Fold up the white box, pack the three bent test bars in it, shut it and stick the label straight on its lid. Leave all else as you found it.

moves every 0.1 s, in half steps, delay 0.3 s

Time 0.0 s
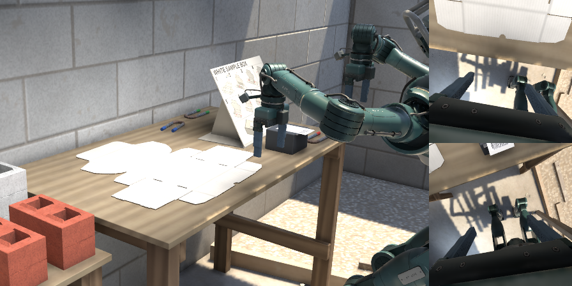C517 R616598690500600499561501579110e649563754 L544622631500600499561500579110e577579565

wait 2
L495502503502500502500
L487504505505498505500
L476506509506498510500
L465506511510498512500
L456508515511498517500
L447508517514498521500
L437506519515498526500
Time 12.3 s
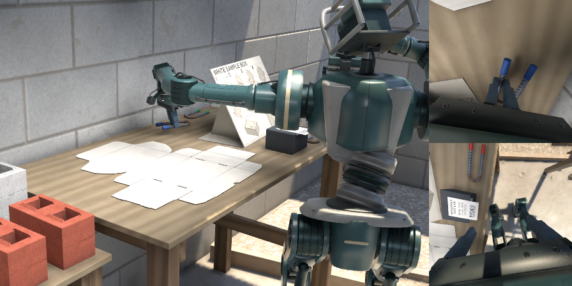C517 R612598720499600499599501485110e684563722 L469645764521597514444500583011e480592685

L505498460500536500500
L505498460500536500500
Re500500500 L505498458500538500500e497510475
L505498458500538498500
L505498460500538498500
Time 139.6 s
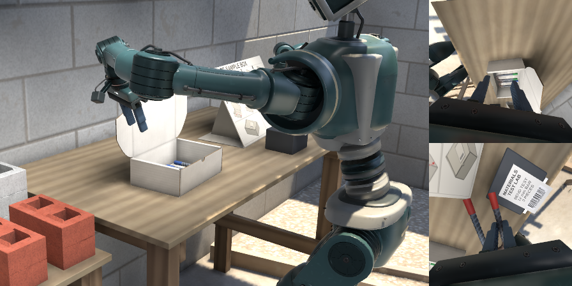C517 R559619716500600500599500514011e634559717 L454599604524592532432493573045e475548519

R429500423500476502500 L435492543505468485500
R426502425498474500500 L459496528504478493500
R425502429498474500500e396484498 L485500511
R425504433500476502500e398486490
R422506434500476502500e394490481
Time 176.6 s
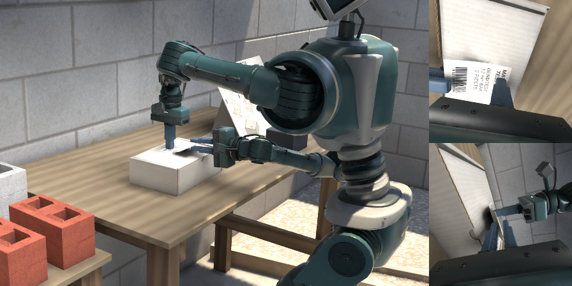C517 R490625652414511551491401506014e601638656 L472632660500600500414500551000e481553590

R549496558 L507486497
R542494581 L523482487
R539488586 L538488477
R532488589 L531512480
R526486589 L512530490
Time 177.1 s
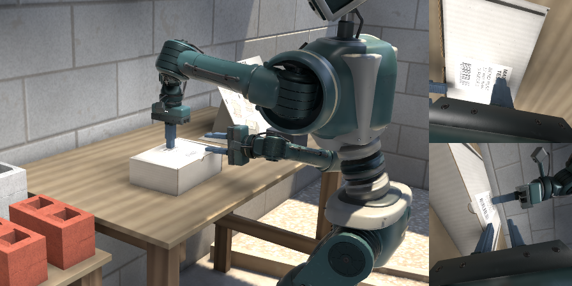C517 R501624658414511551491401506031e609636665 L473630660500600500414500551000e481553589

R526486589e540454570 L502526498
R528484588 L500512500
R532484587 L502498498
R534482579 L507484495
R522486548 L524482485
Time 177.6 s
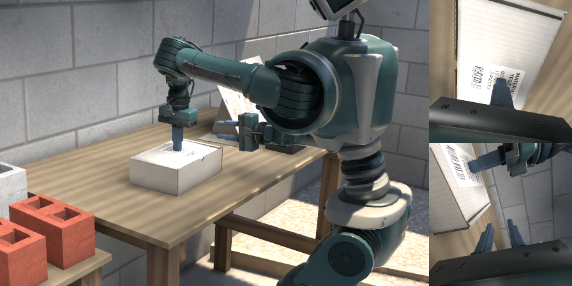C517 R510620681414510550491401505031e622626683 L478632657500600500414500551000e480551586

L536488477
R500500500 L529512482
L512528492
L502526498
hold
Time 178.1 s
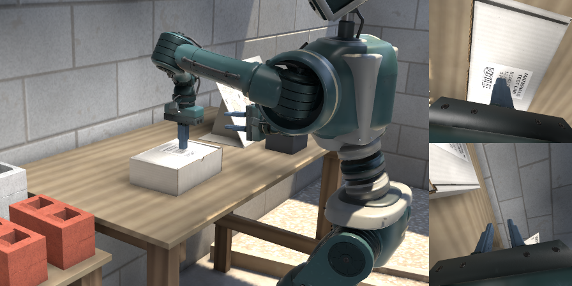C517 R515617694414510550491401505031e631615694 L483629654500600500414500551000e479548584

R500502502 L502498500
L507484497
L525480487e500474490
L538488477e499472485
L529512482
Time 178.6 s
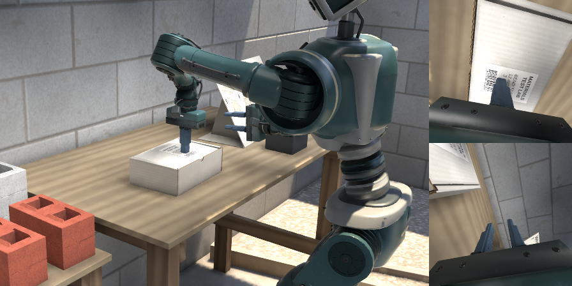C517 R515617694414510550491401505031e631615694 L484632653500600500414500551000e478548584

L512528492
L502526498
hold
hold
hold
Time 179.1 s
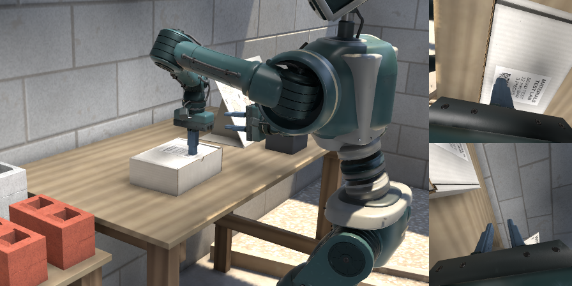C517 R515617694414510550491401505031e631615694 L490632650500600500414500551000e478546582

hold
L502488498
L499464494500500498540
L487448473500500500540
L475450447500500500540
L469456434500500500539
L468456432
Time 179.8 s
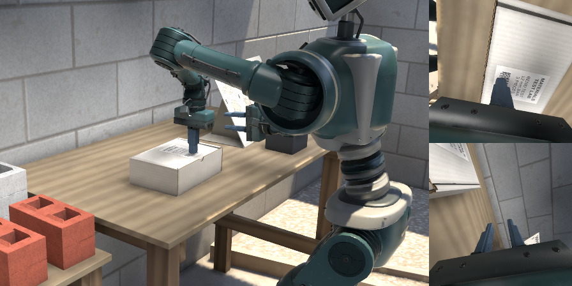C517 R515617694414511550491401505031e631615694 L490629649500600500414500551002e478544581

L468456432
L468456432e494470425
L468458432
L469456434
L468458432
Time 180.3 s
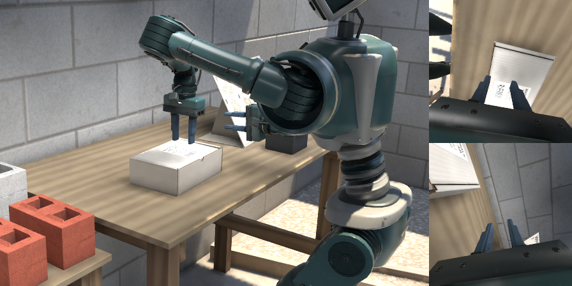C517 R515617694414510550491401505031e631615694 L482617633500600500414500551047e474536563

L471460436
L482474459
hold
L500500500
R500500500
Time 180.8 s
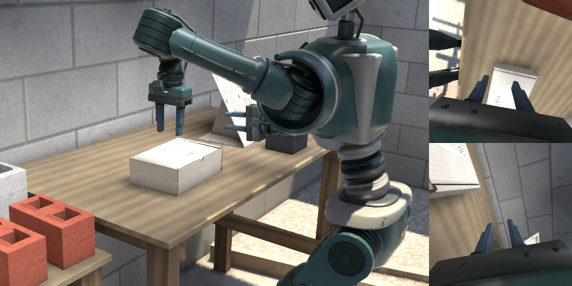C517 R515617694414510550491401505031e631615694 L474606616500600500414500551050e474531543

hold
hold
L500502502
hold
hold
hold
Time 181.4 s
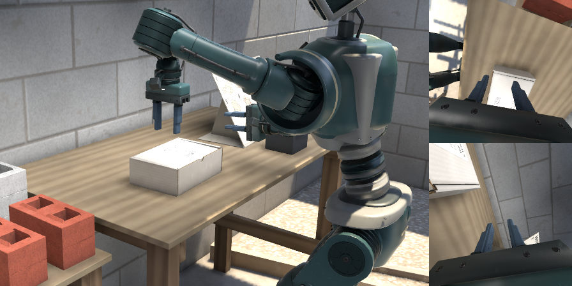C517 R515617694414510550491401505031e631615694 L473604614500600500414500551050e474531541

hold
hold
hold
hold
hold
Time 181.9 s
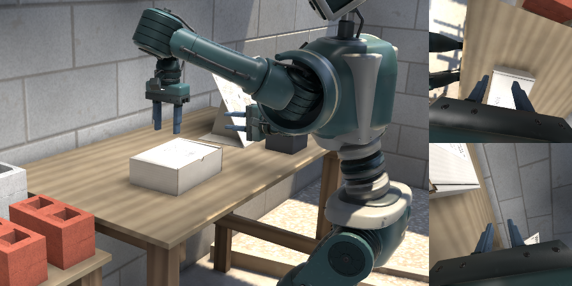C517 R515617694414510550491401505031e631615694 L473605614500600500414500551050e474531541

hold
hold
hold
hold
hold
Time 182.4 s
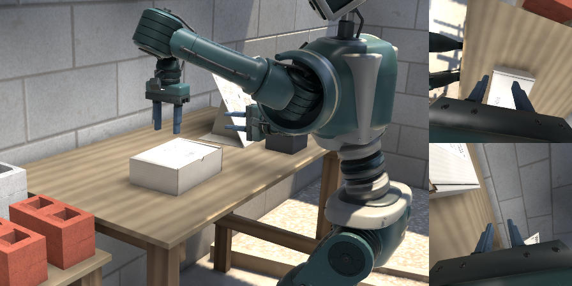C517 R515617694414510550491401505031e631615694 L473605614500600500414500551050e474531541

done
